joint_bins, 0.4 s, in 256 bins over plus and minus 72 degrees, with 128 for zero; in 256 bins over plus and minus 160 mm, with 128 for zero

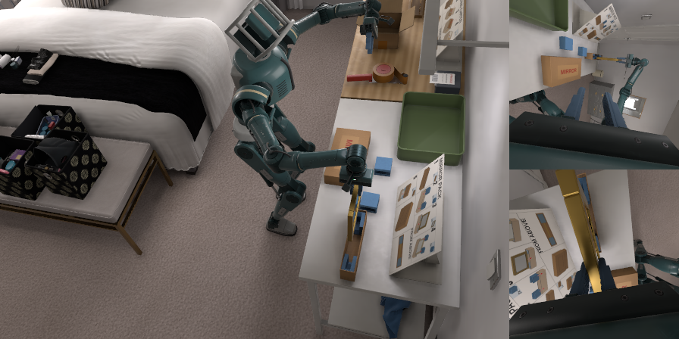R joints 96 59 -76 61 -97 108 92, 510 -502 1090, 0 -1 -100, -100 2 0, 18. L joints 65 62 -43 96 -46 76 -153, 463 199 1171, 6 -91 -41, -14 -42 90, 34. Torso joints 410. Base. Camera 635 -1440 2491, -29 55 -78, 95 27 -17

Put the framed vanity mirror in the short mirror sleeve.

124 125 126 100 123 118 104 1 128 128 128 128 128 128 128 78 128 128 128 128
